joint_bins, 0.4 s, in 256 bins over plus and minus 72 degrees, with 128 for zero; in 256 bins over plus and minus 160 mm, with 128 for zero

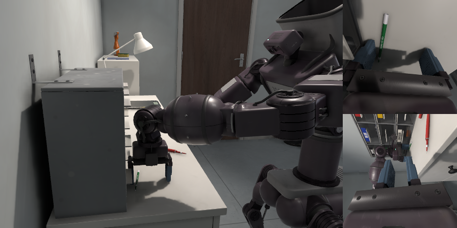R joints 77 28 -63 130 -32 -91 -38, 599 67 109, 96 27 -10, -2 -26 -96, 27. L joints 105 62 -72 73 88 -82 -55, 839 276 15, 0 0 -100, -100 0 0, 94. Torso joints 86. Camera 911 946 392, -18 -95 -27, -98 18 2

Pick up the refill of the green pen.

128 128 128 128 128 128 128 72 127 129 128 131 128 128 129 146 128
